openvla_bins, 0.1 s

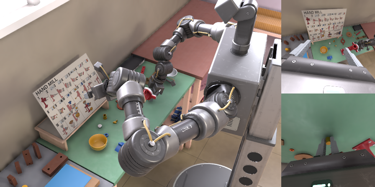R 56 25 1810, -33 76 55, 25 64 -73, 16. L -153 -12 1226, -40 8 91, 85 -34 40, 110. Base. Camera 1908, 0 -76 -65

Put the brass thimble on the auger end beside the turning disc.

135 120 124 125 128 130 16 128 128 128 128 128 128 255 128 128 128
